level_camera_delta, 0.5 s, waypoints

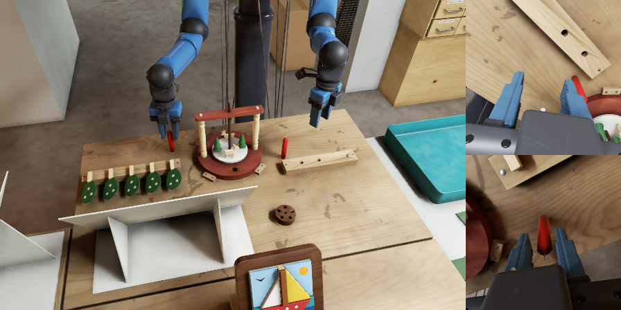R -211 797 896, 0 100 0, -100 0 6, 32. L 274 720 884, 0 100 0, -71 0 -70, 48. Base. Camera 1735, 0 71 71, 100 0 0

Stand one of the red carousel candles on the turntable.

R501490501500500500468 B500500500
